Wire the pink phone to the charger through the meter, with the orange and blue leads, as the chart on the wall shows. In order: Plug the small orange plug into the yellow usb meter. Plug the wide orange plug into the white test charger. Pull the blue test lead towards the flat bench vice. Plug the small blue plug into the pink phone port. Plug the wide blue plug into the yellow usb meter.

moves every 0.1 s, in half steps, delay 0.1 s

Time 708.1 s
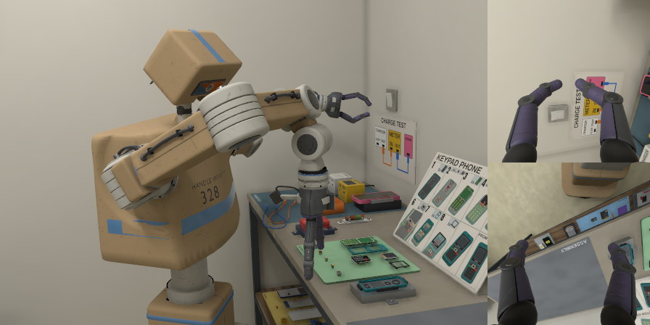C512 R533601476500600500528500596126t500426646i500574647e497525438 L606552682598519500481597485020t500519646i500482646e496574680

L493510507489492507500e494492503
L493506505491494505500e498494502
L494502503
hold
hold
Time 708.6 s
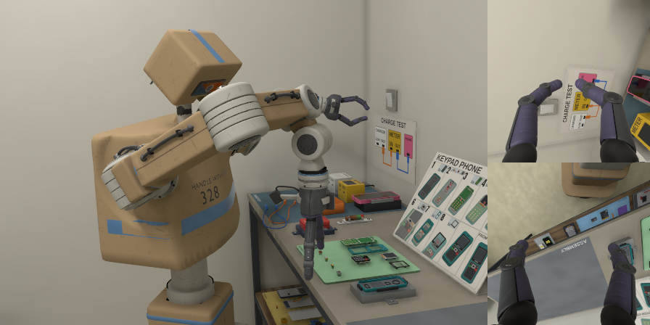C512 R533601476500600500528500596126t500426646i500574647e497525438 L605555684597523503478595478020t500519646i500482646e495573681

hold
hold
hold
L497494494
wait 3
L486518500493494491500t500503500i500497500
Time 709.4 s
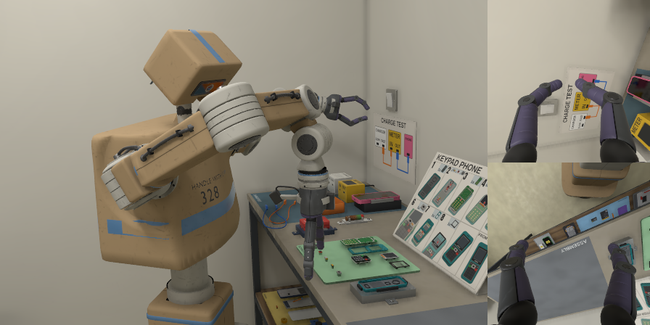C512 R533601476500600500528500596126t500426646i500574647e497525438 L605555684597523503478595478020t500519646i500482646e495573681

L472540501486488482500
L462556499479482475500
L458566499471478470500e433616452
L458566499468474468500
L458564499466472468500
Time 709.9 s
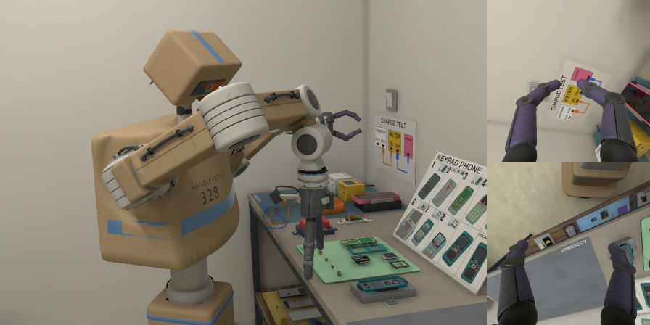C512 R533601476500600500528500596126t500426646i500574647e497525438 L595571685598501520508588454026t500522646i500479647e481598671

L460560499463472469500
L464556500461470473500
L468550500461468475500
L468548498462466477500
L470546498464466481500
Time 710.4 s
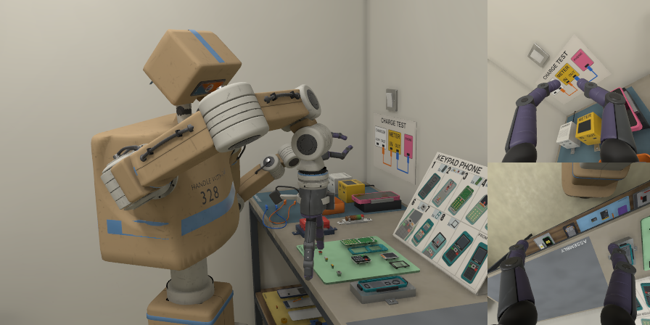C512 R533601476500600500528500596126t500426646i500574647e497525438 L587584685588492546540565435026t500522646i500479647e479624640

L472546501462462483500
L474540501464460485500
L474540501463460487500
L473540503463458487500
L475538503465456490500
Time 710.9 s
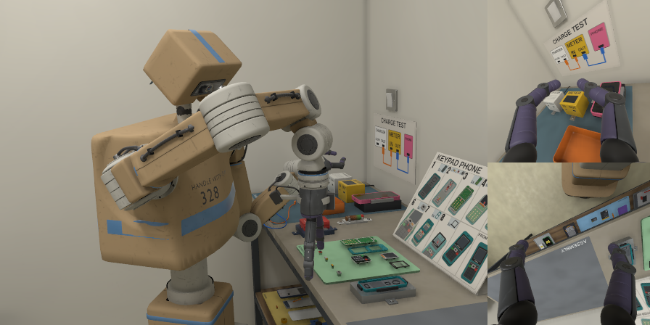C512 R533601476500600500528500596126t500426646i500574647e497524438 L579597687567502575570535437026t500522646i500479647e496629606

L475538503467456492500
L475536503467454492500
L475536505469452492500
L475536507470452494500
L475538507470452494500
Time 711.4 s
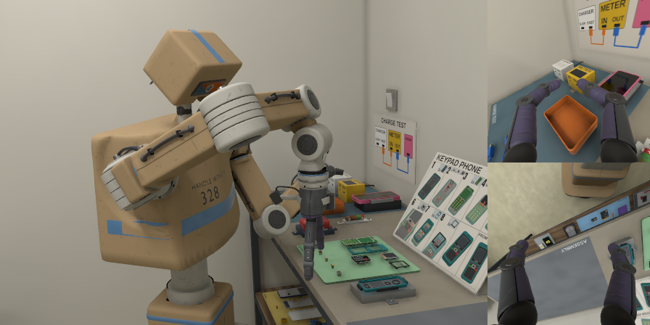C512 R533601476500600500528500596126t500426646i500574647e497524438 L573608687533523591592513463026t500522646i500479647e517618587

L475538509471450492500
L473538509473450493500
L471540510473450493500
L471542510475452493500
L471540510479456493500
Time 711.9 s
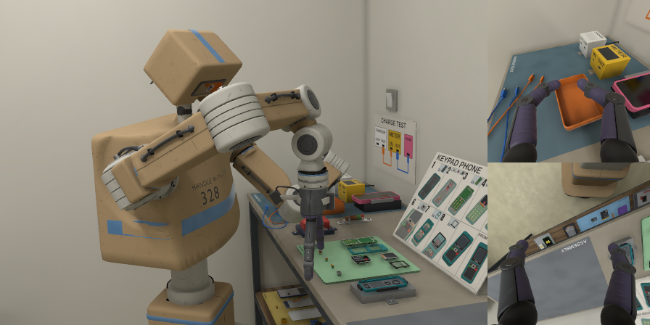C512 R533601476500600500528500596126t500426646i500574647e497524438 L565621689495545589600501505026t500522646i500479647e535604588

L475536507483464494500e548450520
L479530506486474496500e536460515
L481524504490484497500
L483518504
L490508503
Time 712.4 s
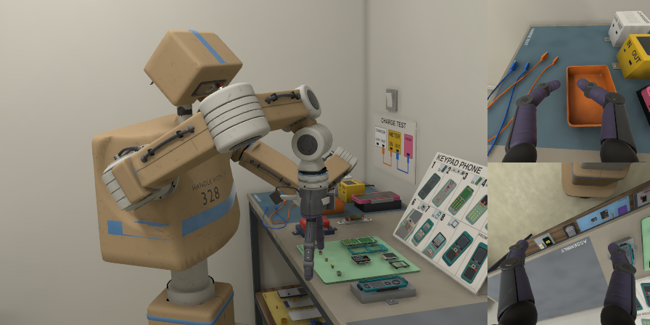C512 R533601476500600500528500596126t500426646i500574647e497525438 L559629691479554581597500526026t500522646i500479647e542598592

L494500499500500500500
hold
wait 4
L500498502
hold
hold
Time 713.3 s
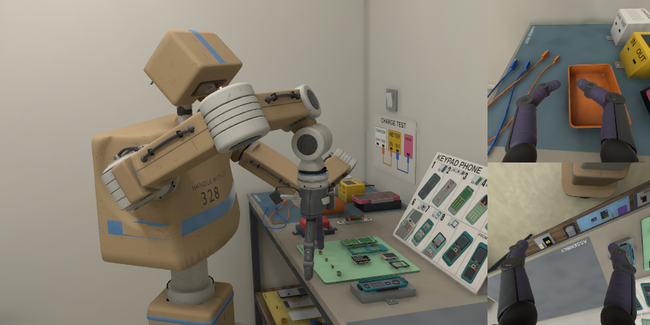C512 R533601476500600500528500596126t500426646i500574647e497525438 L559630691479554581597500526026t500522646i500479647e542598593

hold
L496512500
L496526500
L496536500
L496536500
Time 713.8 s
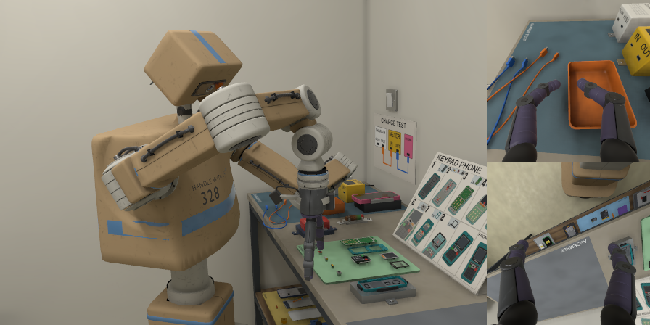C512 R533601476500600500528500596126t500426646i500574647e497525438 L559635691478554581597500526026t500522646i500479647e540600593

L496532500
L496522500
L498510500
hold
hold
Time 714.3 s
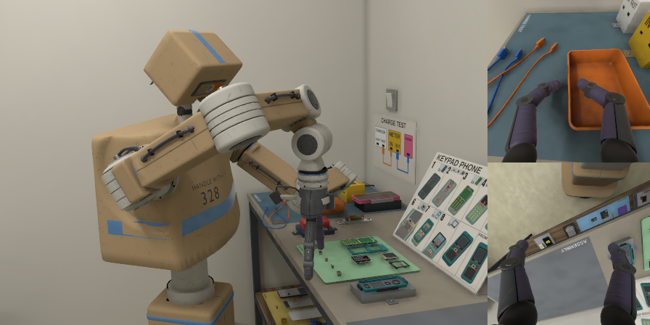C512 R533601476500600500528500596126t500426646i500574647e497525438 L559641691479554581597500526026t500522646i500479647e539602594

hold
Lt500495500i500505500
hold
Lt500495500i500505500
Lt500495500i500505500
Lt500495500i500505500
Lt500495500i500505500
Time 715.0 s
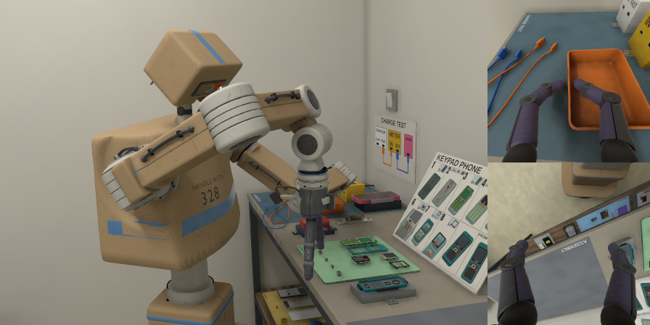C512 R533601476500600500528500596126t500426646i500574647e497525438 L559641691479554581597500526012t500514646i500485647e539602593

Lt500495500i500505500
Lt500495500i500505500
Lt500495500i500505500
Lt500500499i500505500
Lt500494497i500509496
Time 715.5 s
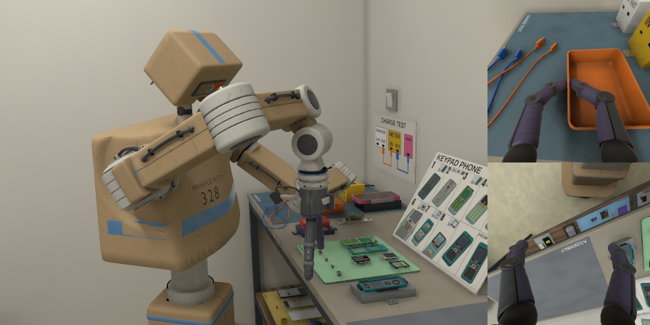C512 R533601476500600500528500596126t500426646i500574647e497525438 L559641691479554581597500526000t500509647i500491647e539602593

Lt500482490i500525485
Lt500471482i500537472
Lt500469479i500540468
Lt500470480
hold
L498490500t500471481
L498480502
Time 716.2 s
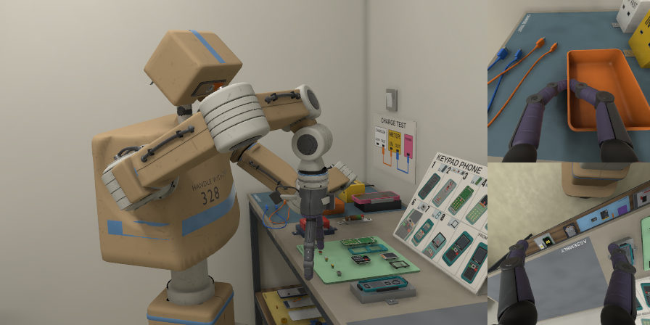C512 R533601476500600500528500596126t500426646i500574647e497525438 L559641691478554581597500526000t500506645i500494646e539602594

L494474513
L490472529
L486476545
L485482561
L481488576
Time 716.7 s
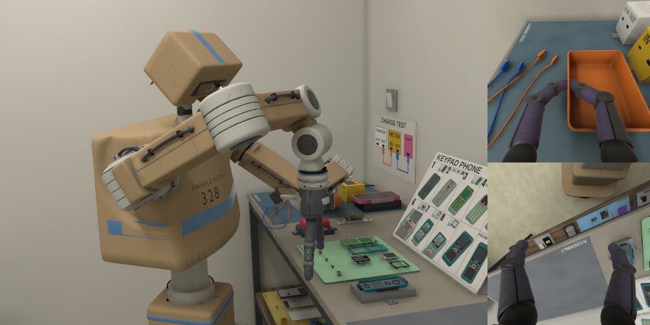C512 R533601476500600500528500596126t500426646i500574647e497525438 L557635701478554581597500526000t500506645i500494646e541601600

L475492588502498500500
L470492597502496500500
L467494603500494498500
L459494604500492498500
L450494597500492498500
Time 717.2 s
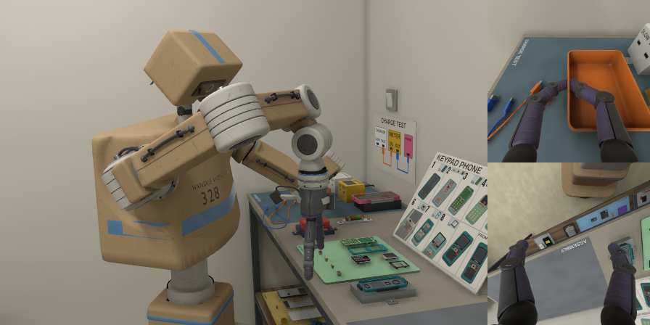C512 R533601476500600500528500596126t500426646i500574647e497525438 L549635727474554580595500531000t500506645i500494646e543598622

L439496583500490498500
L429496570500488500500
L423498553500488500500
L427500535500488498500
L439506523500490498500
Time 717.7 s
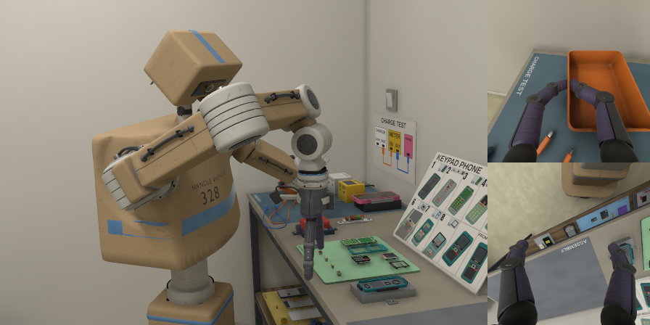C512 R533601476500600500528500596126t500426646i500574647e496525438 L530635744466554577591500541000t500506645i500494646e538597639

L456516513500492500500
L471522507500494500500
L486520502
L494512499
L496504498
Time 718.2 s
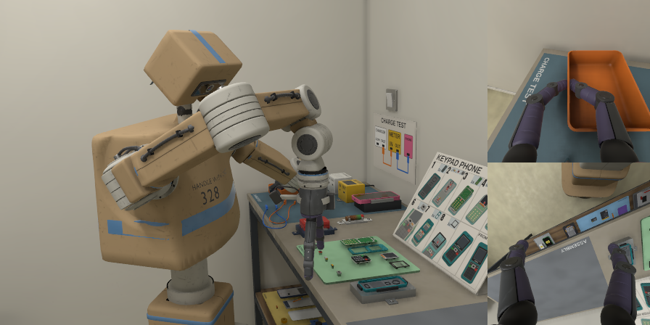C512 R533601476500600500528500596126t500426646i500574647e496525438 L524641746462554575589500545000t500506645i500494646e535599642

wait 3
Lt500485492i500523487
Lt500501500i500501500
Lt500502500i500498500
Lt500504500i500496500
Lt500510500i500490500
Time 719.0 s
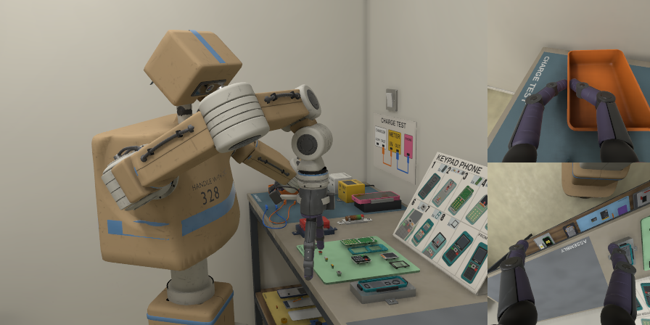C512 R533601476500600500528500596126t500426646i500574647e497525438 L524641746462554575589500545001t500509646i500491646e535599642

Lt500512500i500488500
Lt500508500i500491500
hold
hold
hold
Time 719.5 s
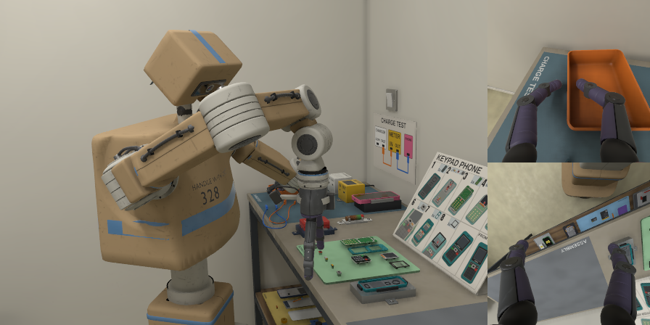C512 R533601476500600500528500596126t500426646i500574647e497525438 L524641746462554575590500545023t500520645i500480646e535599642

L498492498
L499486496
L501478490
L504468486
L506462483500502502500
L507464479499504506500
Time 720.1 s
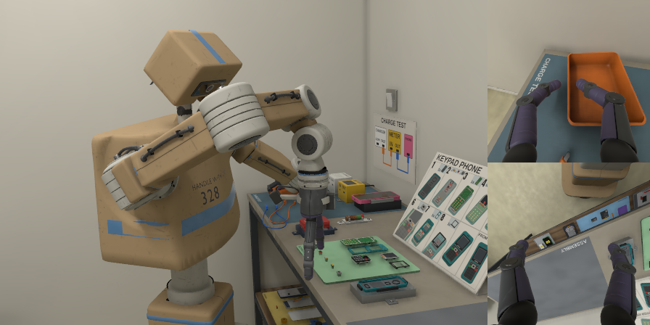C512 R533601476500600500528500596126t500426646i500574647e497525438 L525636744463554575590500544024t500520645i500480646e537598639

L510468471499508512500
L514470455498518518500
L518474436496526516500
L522480418497534510500e484550413
L525490410498538502500
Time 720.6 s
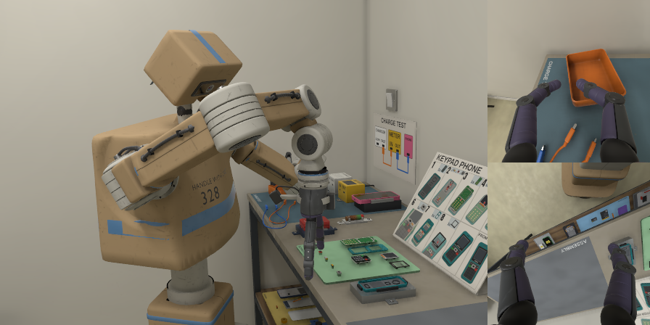C512 R533601476500600500528500596126t500426646i500574647e497525438 L530629730472552581596512525024t500520645i500480646e537605624

R496498500 L525496412501540494500
L522502420501538490500
L519508430501536490500
L517514446501534490500
L513518461503530488500
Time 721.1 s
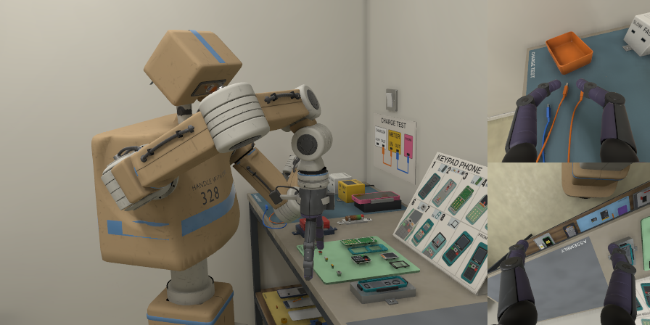C512 R533601476500600500528500596126t500426646i500574647e497525438 L537630712502552585600506495024t500520645i500480646e526616602

L507522475503522490500
L501520488501514494500
L500514496
hold
hold
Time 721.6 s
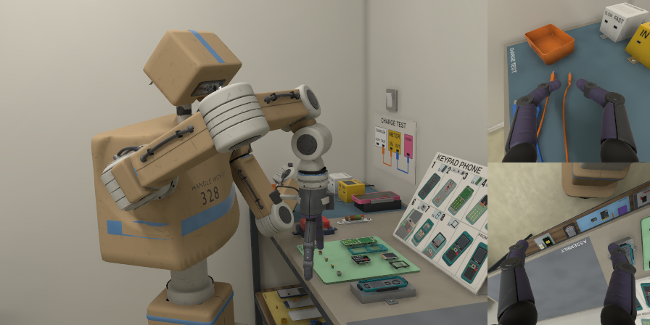C512 R533601476500600500528500596126t500426646i500574647e497525438 L540635707517551584598500480024t500520645i500480646e516622598

hold
L499510508500502500500t500498500i500504499
L502522518500504500500t500488496i500519493
L503530527500504498500t500495499i500508498
L504532531500504498500t500486494i500521491
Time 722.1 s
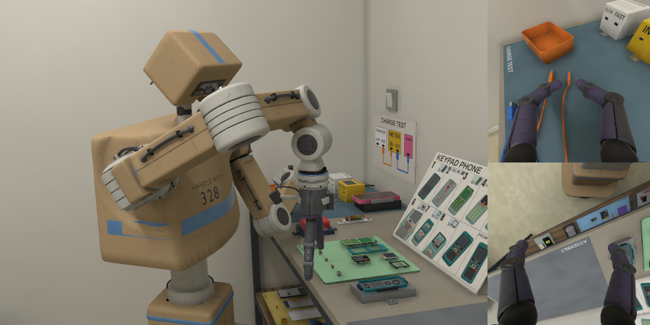C512 R533601476500600500528500596126t500426646i500574647e497525438 L540638710518551584598500478007t500514644i500490643e513624601

L505530529t500506503i500491504
L503524523
L502516516502502500500i500487505
L503508512
L499504506
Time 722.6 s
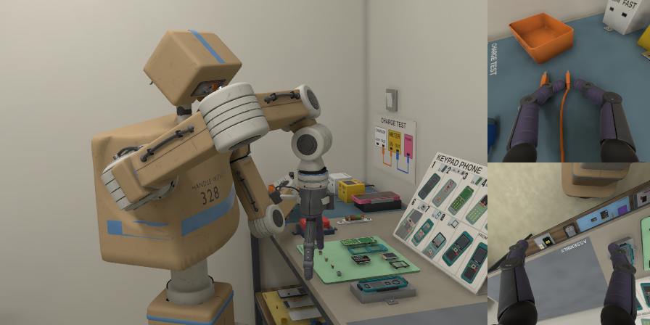C512 R533601476500600500528500596126t500426646i500574647e497525438 L542645716520550584597500477017t500517646i500484646e510626605

hold
L498502500498500500500
Lt500502500
hold
Lt500503501
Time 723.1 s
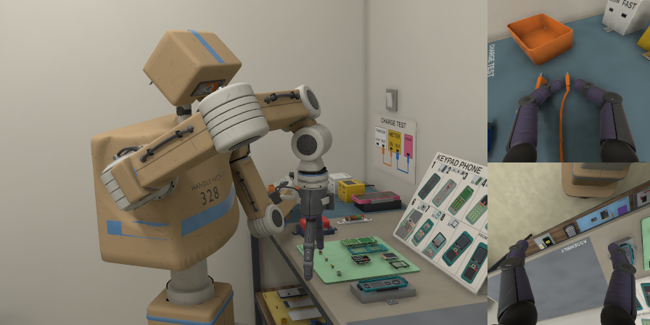C512 R533601476500600500528500596126t500426646i500574647e497525438 L542645717521550584597500476018t500517645i500483646e510626605

L498502500
hold
L500504504i500499501
L499506508498498502500t500503501
L499508508
Li500498501
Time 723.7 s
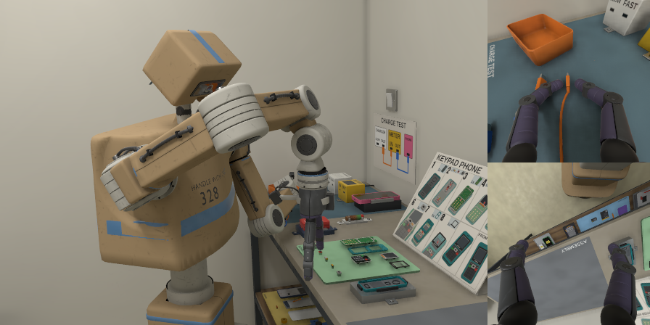C512 R532601476500600500528500596126t500426646i500574647e497525438 L542645717520550584597500477018t500518646i500483646e511625606

hold
Lt500503502
Li500497501
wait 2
L497510506498498502500t500504501
L497512508498496502500
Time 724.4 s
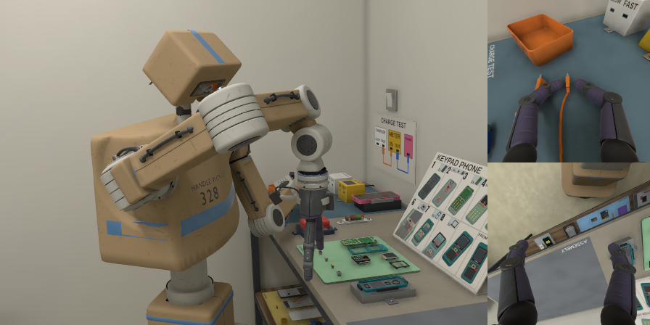C512 R532601476500600500528500596126t500426646i500574647e497525438 L542645717520550584597500477018t500518646i500483647e511625607

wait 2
L500512504
hold
Li500497500
hold
Li500497501
